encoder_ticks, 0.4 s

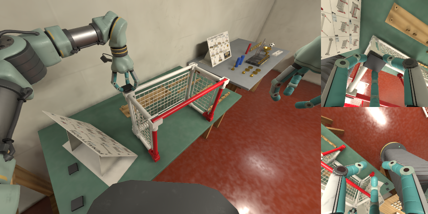R joints 121 59 -89 107 -123 145 27, 404 -330 483, 0 0 -100, -85 52 0, 41, tips 0 -29 147, 25 15 147, -25 14 146. L joints 104 26 -99 70 -114 112 17, 602 183 358, 0 -1 -100, 98 18 0, 43, tips 0 31 146, 25 -14 147, -26 -14 146. Torso joints 406. Base. Head 3 44. Camera 109 3 715, 72 4 -70, 5 -100 0
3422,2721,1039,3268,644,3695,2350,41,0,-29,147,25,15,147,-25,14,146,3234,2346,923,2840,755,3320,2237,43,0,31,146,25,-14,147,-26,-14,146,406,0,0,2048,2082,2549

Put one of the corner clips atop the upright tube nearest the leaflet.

3422,2721,1039,3268,644,3695,2350,41,0,-29,147,24,14,146,-25,14,146,3227,2334,910,2817,757,3324,2207,28,0,17,141,13,-6,142,-12,-3,140,406,0,0,2048,2082,2548
